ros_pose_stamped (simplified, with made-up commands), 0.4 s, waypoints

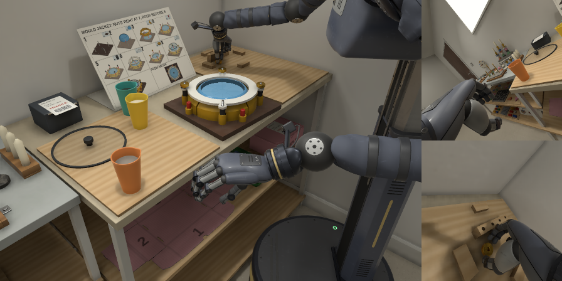R 479 -618 833, 0 1 -100, -5 -100 -1, 34, tips 15 22 124, 24 71 125, 6 71 125, -10 40 66, -21 39 59. L 374 354 916, 50 7 -87, -86 -11 -50, 44, tips 15 -18 124, 21 -76 125, 4 -77 125, -12 -77 121, -27 -78 109. Base. Camera 302 863 1396, 12 -82 -56, -99 -14 -1
right_pose: {position: {x: 0.4795, y: -0.6179, z: 0.8334}, orientation: {x: -1.000, y: 0.027, z: 0.002, w: 0.003}}
right_gripper: {position: 0.0344}
right_thumb: {thumb_x: 0.0149, thumb_y: 0.0218, thumb_z: 0.1240}
right_index: {index_x: 0.0236, index_y: 0.0714, index_z: 0.1251}
right_middle: {middle_x: 0.0058, middle_y: 0.0711, middle_z: 0.1254}
right_ring: {ring_x: -0.0099, ring_y: 0.0405, ring_z: 0.0662}
right_little: {little_x: -0.0214, little_y: 0.0390, little_z: 0.0594}
left_pose: {position: {x: 0.3741, y: 0.3541, z: 0.9162}, orientation: {x: -0.727, y: 0.636, z: -0.171, w: 0.195}}
left_gripper: {position: 0.0436}
left_thumb: {thumb_x: 0.0147, thumb_y: -0.0180, thumb_z: 0.1240}
left_index: {index_x: 0.0207, index_y: -0.0764, index_z: 0.1253}
left_middle: {middle_x: 0.0037, middle_y: -0.0767, middle_z: 0.1249}
left_ring: {ring_x: -0.0123, ring_y: -0.0768, ring_z: 0.1214}
left_little: {little_x: -0.0273, little_y: -0.0784, little_z: 0.1095}
base: {forward: 0.0000, left: 0.0000, turn_left: 0.000}

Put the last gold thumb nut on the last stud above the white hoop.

right_pose: {position: {x: 0.4796, y: -0.6180, z: 0.8243}, orientation: {x: -1.000, y: 0.027, z: 0.001, w: 0.002}}
right_gripper: {position: 0.0235}
right_thumb: {thumb_x: 0.0149, thumb_y: 0.0258, thumb_z: 0.1239}
right_index: {index_x: 0.0236, index_y: 0.0652, index_z: 0.1251}
right_middle: {middle_x: 0.0066, middle_y: 0.0634, middle_z: 0.1254}
right_ring: {ring_x: -0.0099, ring_y: 0.0405, ring_z: 0.0655}
right_little: {little_x: -0.0207, little_y: 0.0391, little_z: 0.0589}
left_pose: {position: {x: 0.3739, y: 0.3542, z: 0.9162}, orientation: {x: -0.727, y: 0.636, z: -0.171, w: 0.195}}
left_gripper: {position: 0.0438}
left_thumb: {thumb_x: 0.0148, thumb_y: -0.0177, thumb_z: 0.1240}
left_index: {index_x: 0.0207, index_y: -0.0765, index_z: 0.1253}
left_ring: {ring_x: -0.0123, ring_y: -0.0769, ring_z: 0.1214}
left_little: {little_x: -0.0273, little_y: -0.0785, little_z: 0.1094}
